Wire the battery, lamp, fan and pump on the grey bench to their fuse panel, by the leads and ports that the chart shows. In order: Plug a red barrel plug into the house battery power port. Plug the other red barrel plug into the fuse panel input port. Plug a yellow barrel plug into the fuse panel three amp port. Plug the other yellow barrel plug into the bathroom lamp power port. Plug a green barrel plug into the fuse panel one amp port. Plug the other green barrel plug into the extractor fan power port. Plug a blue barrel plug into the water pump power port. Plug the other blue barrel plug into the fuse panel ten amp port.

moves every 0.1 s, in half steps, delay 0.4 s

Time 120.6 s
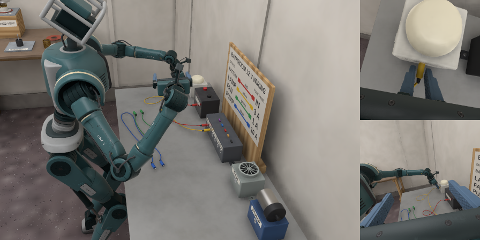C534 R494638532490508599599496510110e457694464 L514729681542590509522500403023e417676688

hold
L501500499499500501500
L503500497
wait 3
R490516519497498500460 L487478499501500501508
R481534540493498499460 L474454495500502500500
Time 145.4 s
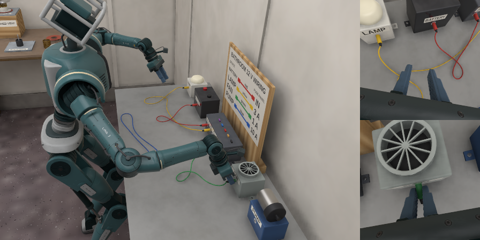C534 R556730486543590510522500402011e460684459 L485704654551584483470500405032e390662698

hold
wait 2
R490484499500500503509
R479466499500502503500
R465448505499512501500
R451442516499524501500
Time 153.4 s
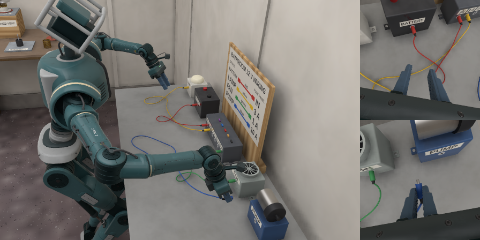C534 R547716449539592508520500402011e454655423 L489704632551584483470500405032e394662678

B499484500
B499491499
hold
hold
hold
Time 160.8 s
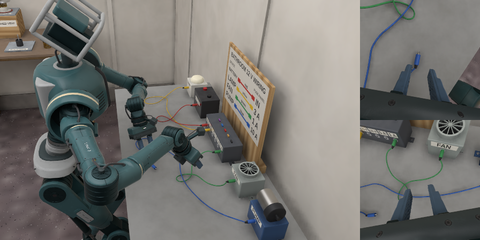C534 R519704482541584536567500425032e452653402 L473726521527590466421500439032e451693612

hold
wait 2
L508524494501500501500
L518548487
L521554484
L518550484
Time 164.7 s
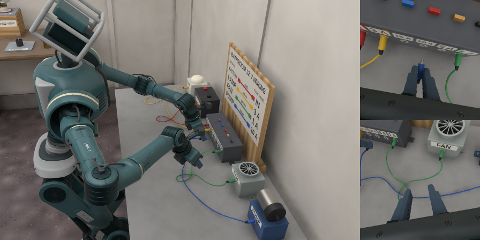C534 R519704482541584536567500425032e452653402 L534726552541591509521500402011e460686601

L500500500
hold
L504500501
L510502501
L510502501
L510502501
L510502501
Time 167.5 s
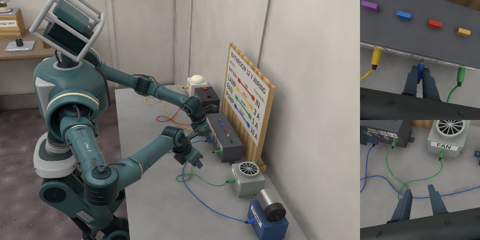C534 R519704482541584536567500425032e452653402 L540729553542590509521500402011e461685598

hold
hold
hold
hold
hold
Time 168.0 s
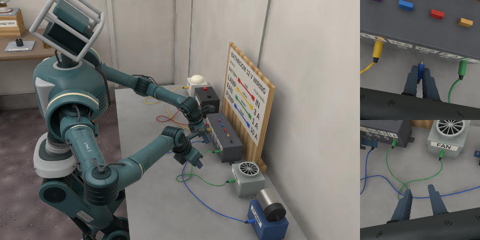C534 R519704482541584536567500425032e452653402 L537730552542590509521500402011e460686599

L504500501
L507498501
L509498503
L510498501
L510500501
L510500501
L510500501
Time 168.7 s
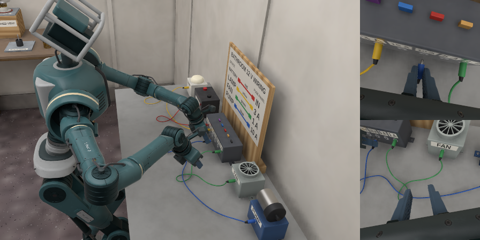C534 R519704482541584536567500425032e452653402 L538729553542590509521500402011e460686599

L510500501
L510500504
L513500504
L516500504
L517502503
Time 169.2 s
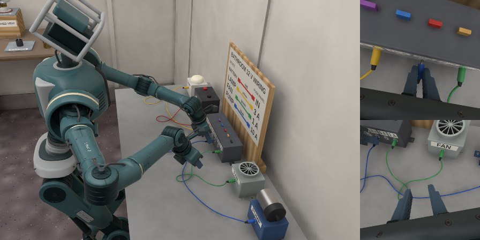C534 R519704482541584536567500425032e452653402 L541730553541591509521500402011e461685597

L518502504
L521502504
hold
L503502500500500497500
hold
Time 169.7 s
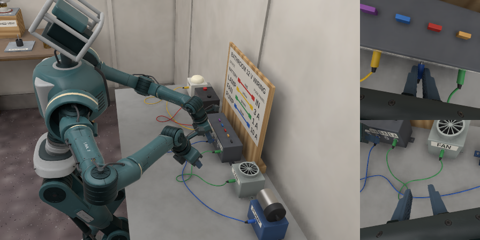C534 R519704482541584536567500425032e452653402 L541729553540591509521501402011e462684596

hold
hold
hold
hold
L496502499499500496500
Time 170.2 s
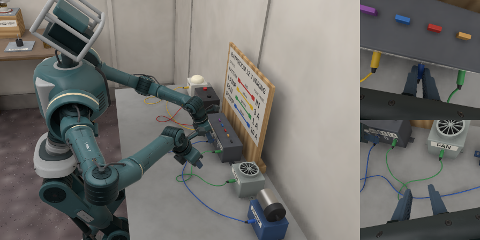C534 R519704482541584536567500425032e452653402 L542729553540591509521501402011e462684596

L490502499
L483502497
L477502495
L479502496
L486502497
L490502499
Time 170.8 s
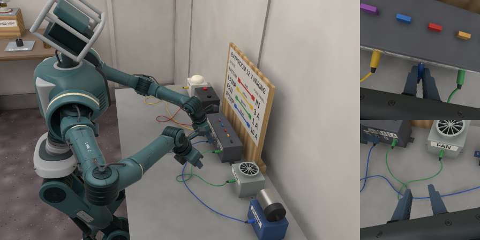C534 R520704482541584536567500425032e452653402 L541729553543590509521499402011e461685598

hold
L500500500
hold
hold
hold
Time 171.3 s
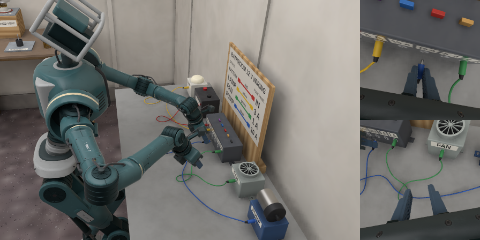C534 R519704482541584536567500425032e452653402 L537730552542590509521500402011e460686599

L503500500
L507498501
L509498503
L510500501
L510500501
L510498501
L510498501
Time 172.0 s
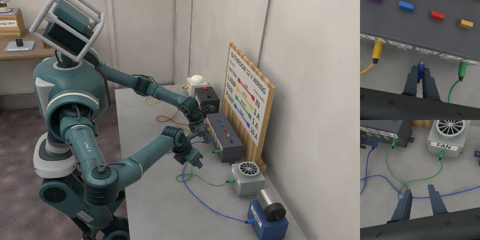C534 R519704482541584536567500425032e452653402 L538729553542590509521500402011e460686599

L510500501
L510500501
L513502501
L513502501
L514502503
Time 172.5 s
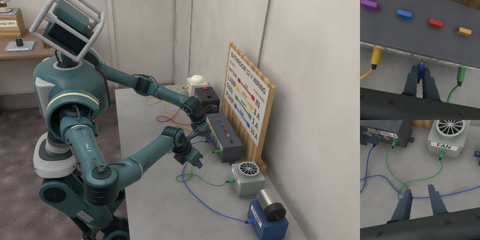C534 R519704482541584536567500425032e452653402 L540729553542590509521500402011e461685598

L517502503
L521502504
L523502503
L503502500500500497500
hold
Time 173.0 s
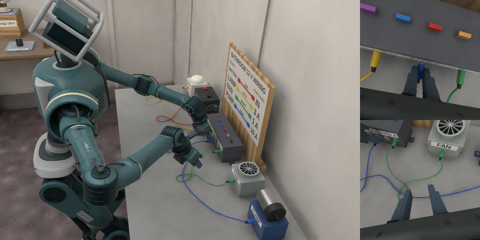C534 R519704482541584536567500425032e452653402 L541729553541591509521500402011e461684596

hold
hold
hold
hold
L506502500500502497500
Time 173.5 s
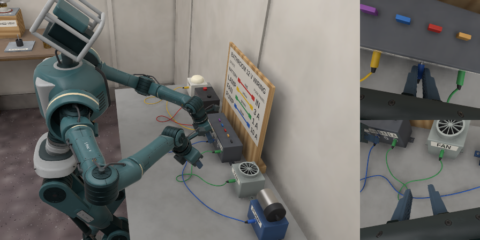C534 R519704482541584536567500425032e452653402 L542729553540591509522500402011e462684596

L508502500
L510502501
hold
hold
L513502501
L516502501
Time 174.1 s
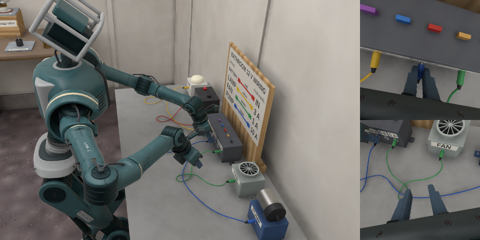C534 R519704482541584536567500425032e452653402 L542729553541591509521500402011e462684596

hold
hold
L520502503
L523502503
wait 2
L513502501
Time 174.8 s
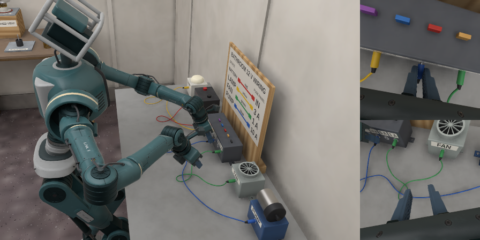C534 R519704482541584536567500425032e452653402 L542729553540591509521500402011e462683596

L503502500
L491502497
L483502495
L473502493
L470502493
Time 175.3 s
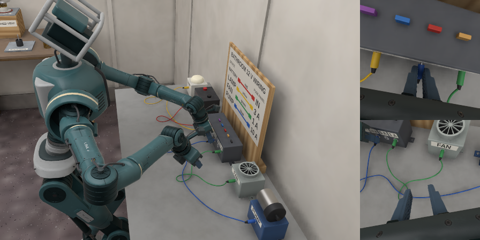C534 R519704482541584536567500425032e452653402 L542729553540591509521500402011e462683596

L484502496
hold
L499502501
hold
hold
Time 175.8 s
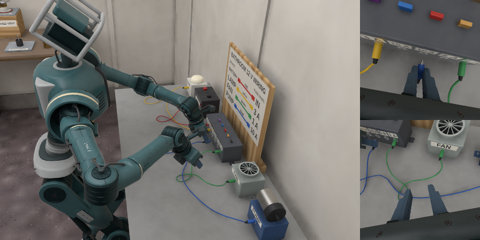C534 R519704482541584536567500425032e452653402 L537730552542590508521500402011e460686599

hold
L503500500
L507498501
L510498501
L510498501
L510498501
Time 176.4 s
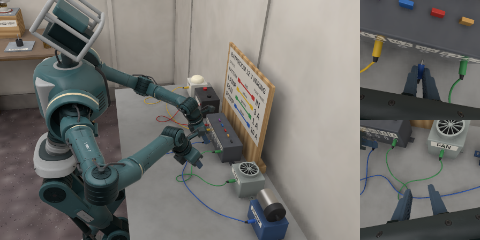C534 R519704482541584536567500425032e452653402 L537730552542591509521500402011e460686599

L510498501
L510500501
L510500501
L511500503
L511500503
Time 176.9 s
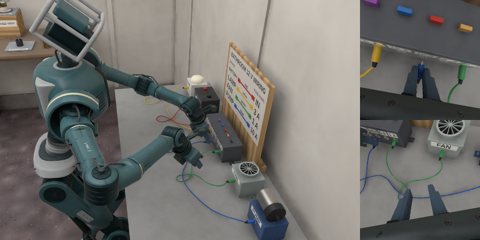C534 R519704482541584536567500425032e452653402 L539730553541591509521500402011e461685598

L513500501
L516500501
L520500503
L524502504
L503502500500500500500
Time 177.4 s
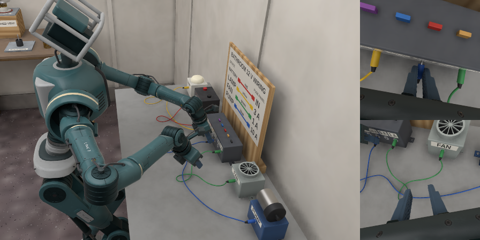C534 R519704482541584536567500425032e452653402 L541729553541591509521500402011e461684597

L503502500500500497500
hold
hold
hold
hold
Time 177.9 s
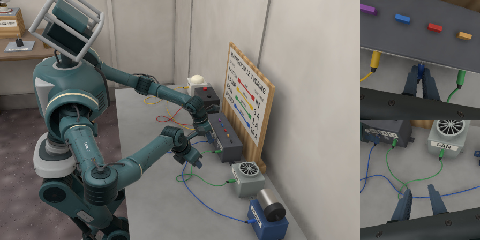C534 R519704482541584536567500425032e452653402 L542729553539592509521500402011e462683596

L503502500500502497500
L496502499500502494500
L490502496
L484502496500500500500
L477500495
L479500496
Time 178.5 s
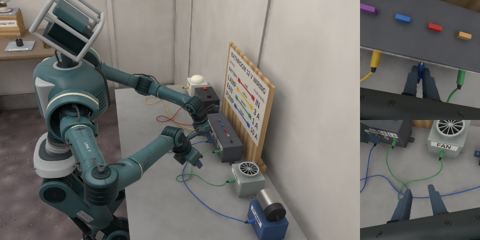C534 R519704482541584536567500425032e452653402 L542729553540591509521500402011e462683596

L486502497
L490502499
hold
hold
hold
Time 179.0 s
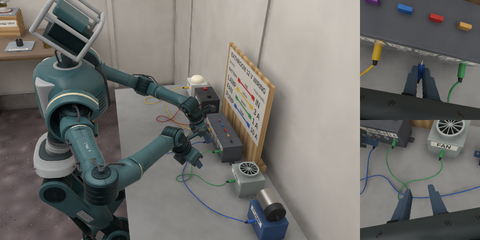C534 R519704482541584536567500425032e452653402 L538729552542590509521500402011e460685599

L503500500500500503500
L506498500497500509500
L507496501497500511500
L507496501499500513500
L507496501497500514500
